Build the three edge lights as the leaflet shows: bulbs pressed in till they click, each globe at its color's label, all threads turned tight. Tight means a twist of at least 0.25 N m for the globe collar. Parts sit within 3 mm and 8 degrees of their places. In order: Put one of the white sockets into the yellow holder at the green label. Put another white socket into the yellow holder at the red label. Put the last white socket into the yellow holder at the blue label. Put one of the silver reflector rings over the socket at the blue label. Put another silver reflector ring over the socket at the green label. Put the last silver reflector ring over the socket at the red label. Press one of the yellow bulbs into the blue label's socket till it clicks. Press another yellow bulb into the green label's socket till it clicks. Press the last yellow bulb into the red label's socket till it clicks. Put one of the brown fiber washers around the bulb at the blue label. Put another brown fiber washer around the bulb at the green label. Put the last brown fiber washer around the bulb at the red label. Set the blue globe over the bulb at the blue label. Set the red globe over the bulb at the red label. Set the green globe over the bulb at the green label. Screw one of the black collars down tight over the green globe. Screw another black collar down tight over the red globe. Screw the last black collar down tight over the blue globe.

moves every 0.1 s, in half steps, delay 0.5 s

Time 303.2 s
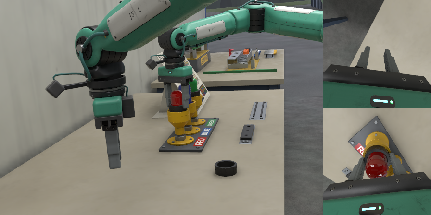C513 R506572579500600500428499569067e584507628 L471563432500600500492500600034e541473378

R503498500500394500500
R503498500500390500500e494508497
R504500502501390501500
R503498500501392501500
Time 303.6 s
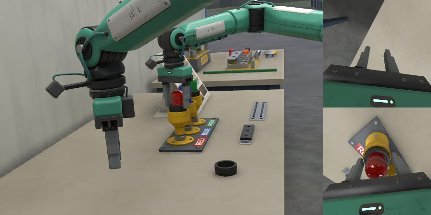C513 R506572578500600500426500567067e584507628 L471564432500600500492500600034e541473378

R503498500499392501500
R500498500499390501500e494506497
R501500501500390500500
R503498500501392501500
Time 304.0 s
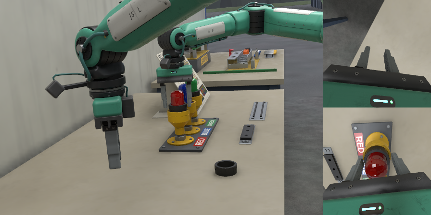C513 R506572578500600500400500506067e584509629 L471564432500600500492500600034e541473378

R503498500500390500500
R503498500499392501500
R503498500499390501500e500502500
R503500500500390503500
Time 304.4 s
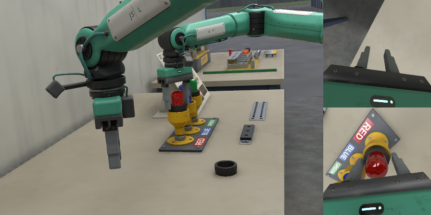C513 R506572579500600500433500426067e584511629 L471563432500600500492500600034e541473378

R501498501501392501500
R501498501500392500500
R503498500500390500500
R503498500499390501500
